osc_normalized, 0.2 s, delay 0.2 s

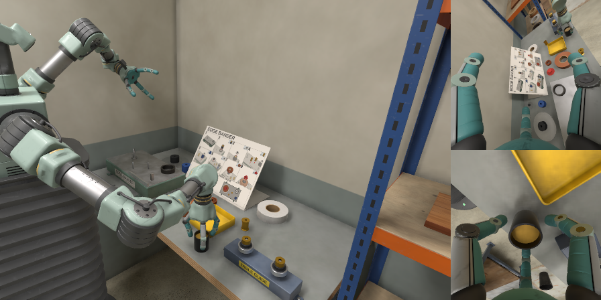R 470 -389 847, 0 0 -100, 50 -87 0, 72, tips 0 -44 146, 38 22 146, -38 22 146. L 532 173 1275, 39 -81 -43, -92 -33 -22, 142, tips 0 82 147, 71 -41 147, -71 -41 147. Base. Camera 29 -1039 1486, 59 72 -36, 79 -61 5

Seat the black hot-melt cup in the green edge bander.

[0.000, 0.000, 0.000, 0.000, 0.000, 0.000, 0.28, 0.000, 0.077, 0.000, -0.062, -0.041, 0.000, 0.064, -0.039, 0.000, 0.000, 0.000, 0.000, 0.000, 0.000, 0.000, -1.00, 0.000, 0.000, 0.000, 0.000, 0.000, 0.000, 0.000, 0.000, 0.000, 0.000, 0.000, 0.000]
